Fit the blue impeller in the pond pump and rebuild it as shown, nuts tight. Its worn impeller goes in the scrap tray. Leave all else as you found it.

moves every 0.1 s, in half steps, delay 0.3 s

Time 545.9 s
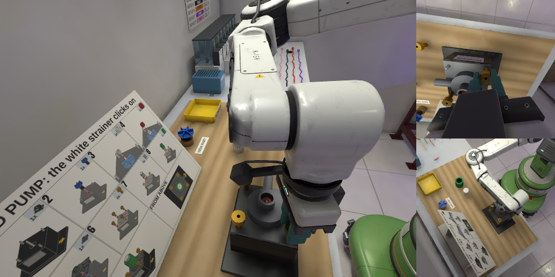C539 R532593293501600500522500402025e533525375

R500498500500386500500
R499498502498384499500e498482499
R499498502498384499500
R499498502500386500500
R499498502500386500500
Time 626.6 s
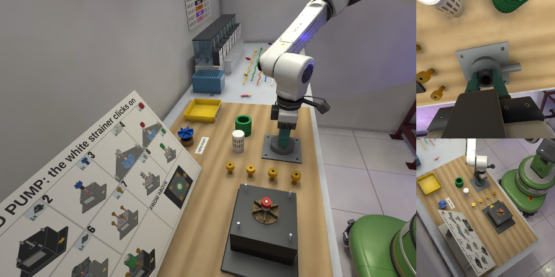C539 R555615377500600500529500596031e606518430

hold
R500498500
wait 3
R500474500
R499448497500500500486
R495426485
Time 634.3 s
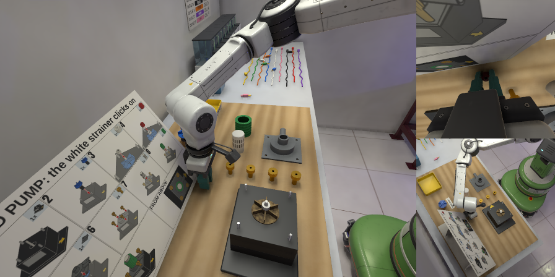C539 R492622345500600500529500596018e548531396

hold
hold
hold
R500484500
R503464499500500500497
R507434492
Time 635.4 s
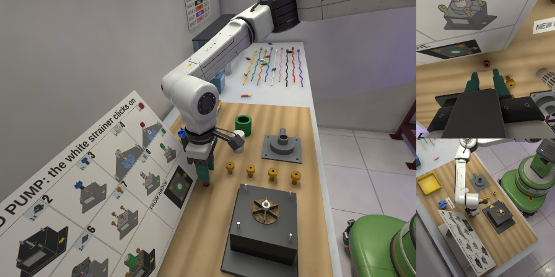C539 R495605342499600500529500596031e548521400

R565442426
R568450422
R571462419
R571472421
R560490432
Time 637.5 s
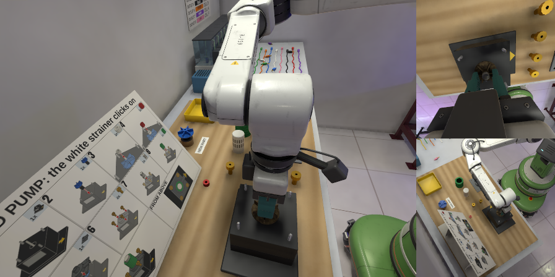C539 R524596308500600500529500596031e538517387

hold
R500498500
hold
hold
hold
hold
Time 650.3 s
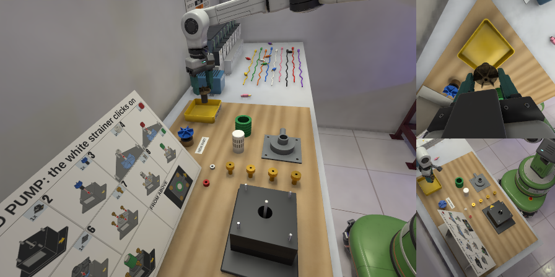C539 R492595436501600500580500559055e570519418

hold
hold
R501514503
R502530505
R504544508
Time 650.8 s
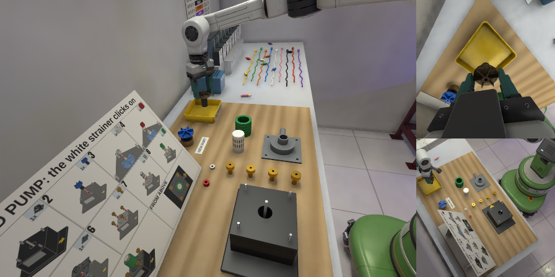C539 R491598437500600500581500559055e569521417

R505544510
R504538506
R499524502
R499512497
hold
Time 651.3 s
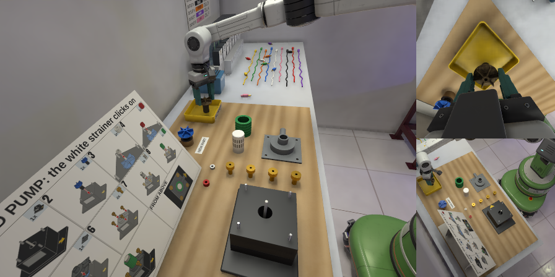C539 R492608439500600500581500559055e567527415

R502498501
hold
hold
R500500500500500500517
hold
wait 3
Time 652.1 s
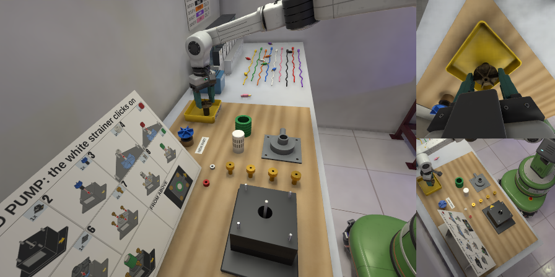C539 R492610439500600500581500559055e567528414

hold
hold
hold
R500476500
R499454496500498500500
R492438476500488500500
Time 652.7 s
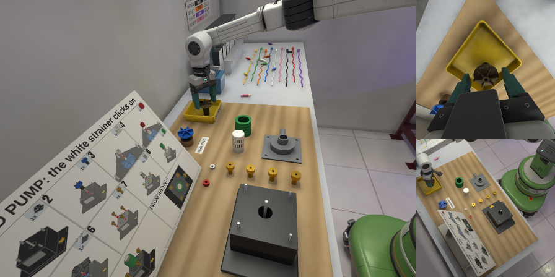C539 R492610439500600500581500559072e567528414

R480438448500474500500
R469448421500466500500
R464466404500464500500
R459484394498462499500
R458492392498462499500
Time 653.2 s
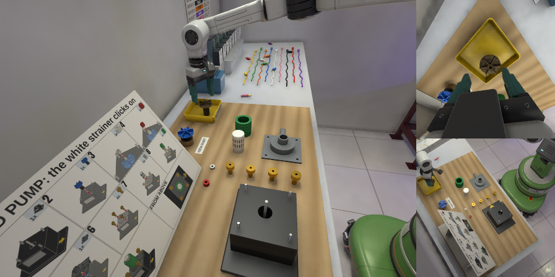C539 R490599434500600500575500566072e568521416

R458504392500462500500
R461514395500462500500
R468532412500464500500
R474542431500470500500
R486536463500482500500
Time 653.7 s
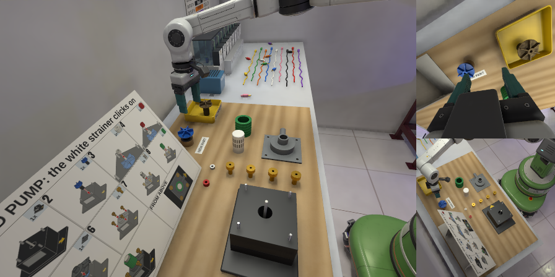C539 R478595404500600500545500589072e557518409

R494524487
R500512500
hold
hold
hold
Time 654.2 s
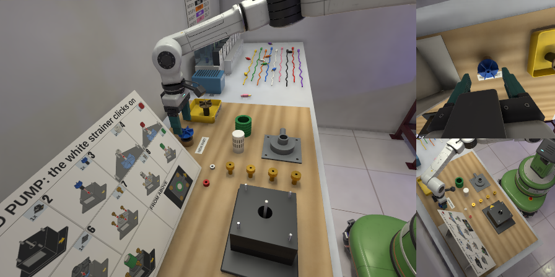C539 R474603392500600500529500596072e552523403

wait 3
R504506506
R507518511
R507532511
R503538503
R500528500
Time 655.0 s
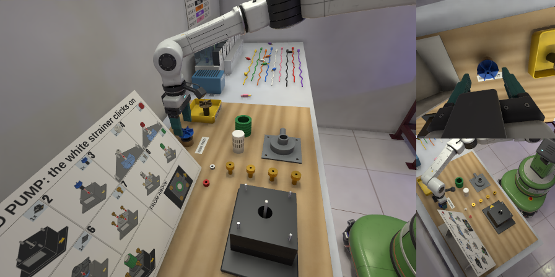C539 R474605393500600500529500596072e553524404

R500510500
hold
R500498500500500500476
hold
hold
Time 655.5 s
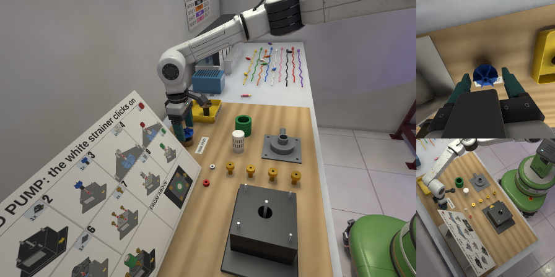C539 R475611394500600500529500596072e553527403

hold
hold
hold
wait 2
R501500498500500500492
hold
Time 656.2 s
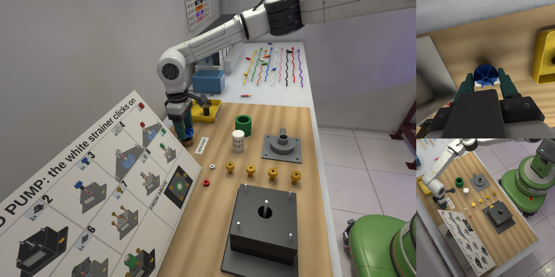C539 R475611394500600500529500596055e553527403

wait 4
R500488500
R500476500
R499462502
R503450499
R508432488
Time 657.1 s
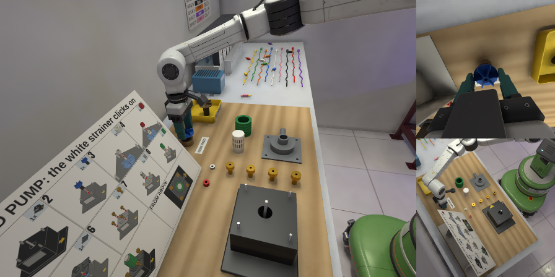C539 R475609394500600500529500596055e553526403

R516418472
R528418451
R540428436
R547440421
R550448414
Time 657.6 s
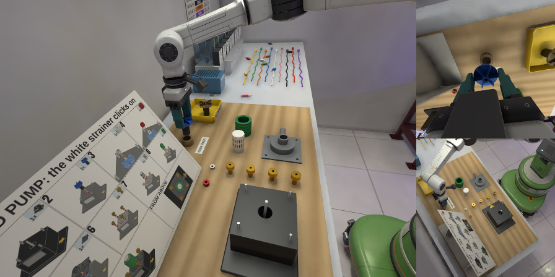C539 R477593390500600500529500596055e556515408

R553458411
R554464409e503482503
R555468407
R555472405
R555476405
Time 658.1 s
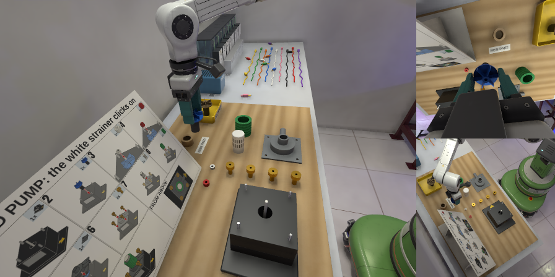C539 R489580369500600501529499596055e559506411

R555480405
R556482403
R558486404
R558490404
R555494405
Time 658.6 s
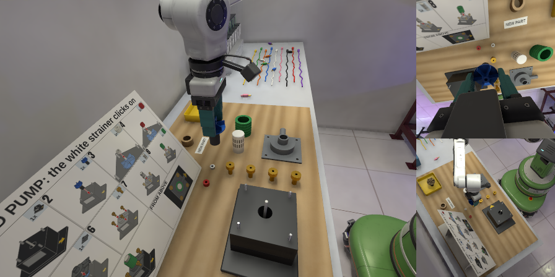C539 R502574346500600501529500596055e555503408

R555498405
R555504407
R547514421
R536524441
R520524469
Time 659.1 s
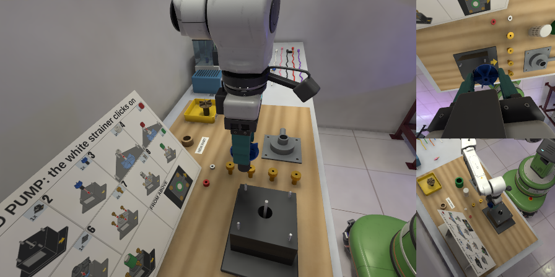C539 R517572321500600500529500596055e545501397

R507516487
R500508500
hold
hold
hold
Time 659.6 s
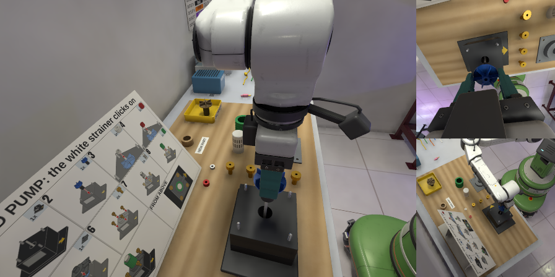C539 R525577308500600500529500596055e538504388

R500504500
R500508500
R500512500
R500514500
R501514498
R501512498
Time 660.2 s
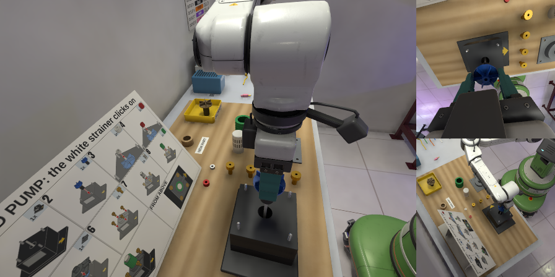C539 R524578308500600500529500596055e538505388

hold
hold
hold
R500516500
R500534500
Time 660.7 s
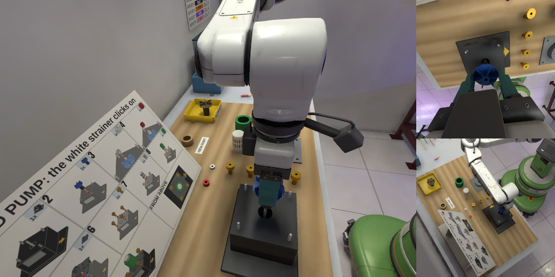C539 R524581308500600500529500596055e538507388

R500550500
R500556500
R502558501
R502552501e503538499
R500540500
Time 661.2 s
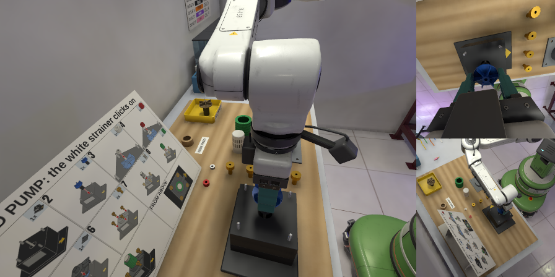C539 R524588308500600500529500596055e538511387

R500528500
R500514500
hold
hold
R500502500499500502517
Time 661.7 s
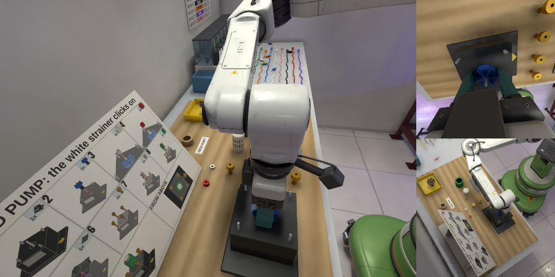C539 R524600308500600500529500596055e538519386

hold
R500502500500500500500
hold
hold
hold
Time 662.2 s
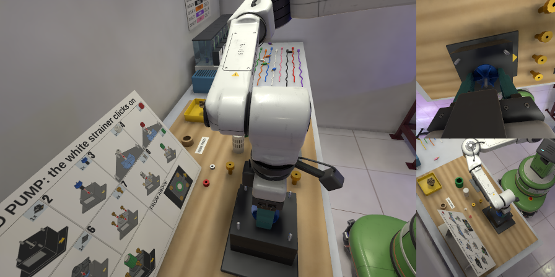C539 R524601308500600500529500596055e538519386

hold
hold
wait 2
R500484500
R500466500
R500450500
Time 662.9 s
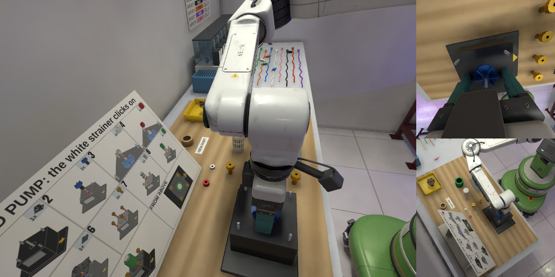C539 R524601308500600500529500596072e538519386

R499442504500500500460
R491450520500500500460
R480466539500500500460
R466484564
R456496582
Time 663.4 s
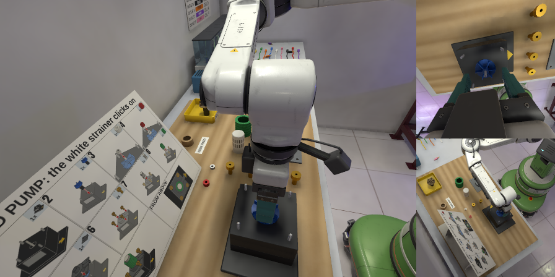C539 R524589310500600500529500596072e539512389

R452506591500500500467
R453512589
R451520589
R454526588
R454534588
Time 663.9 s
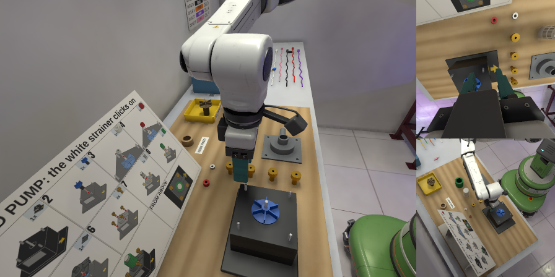C539 R513589330500600500529500596037e549509402

R455540584e526526522
R460552577e522534516
R464562570e514542507
R470572555
R480580538
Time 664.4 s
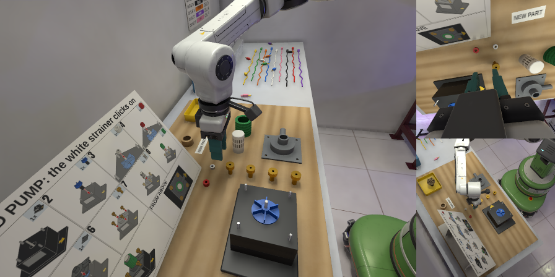C539 R502597351500600500529500596031e555513408

R492568516
R499546504
R500522500
hold
hold
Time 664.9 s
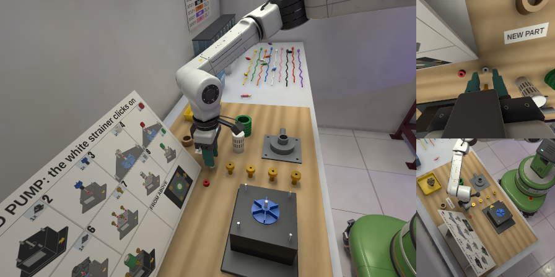C539 R497616361500600500529500596031e557525407

hold
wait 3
R500510500
R500520500
R501524498
R501522498
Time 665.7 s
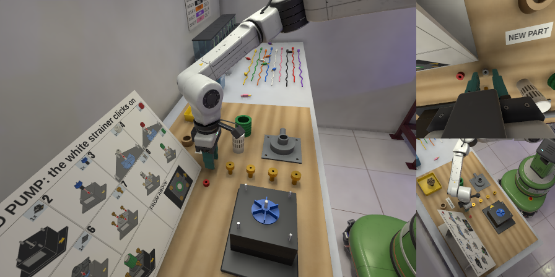C539 R496618361500600500529500596031e557526407

R501514498
hold
R500500500
R502500501500500500478
hold
